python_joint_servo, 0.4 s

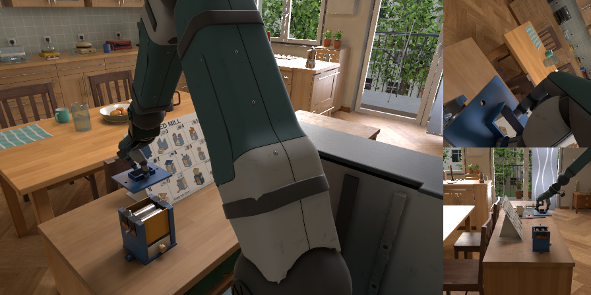R joints 108 29 108 3 -23, -121 -560 1066, -25 -2 -97, 0 -100 2, 20, tips 15 21 124, 15 66 125, 7 45 63. Torso joints 739. Base. Camera 275 102 1474, -67 -61 -42, -68 74 1
arm.servo_j([1.885, 0.500, 1.889, 0.046, -0.403])
arm.gripper.move(0.020)
arm.move_thumb(0.015, 0.021, 0.124)
arm.move_index(0.015, 0.066, 0.125)
arm.move_middle(0.007, 0.045, 0.063)
torso.move(0.739)
base.move(0.000, 0.000, 0.000)

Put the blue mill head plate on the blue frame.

arm.servo_j([1.884, 0.557, 1.877, 0.026, -0.411])
arm.gripper.move(0.004)
arm.move_thumb(0.017, 0.046, 0.117)
arm.move_index(0.019, 0.041, 0.116)
arm.move_middle(0.007, 0.045, 0.064)
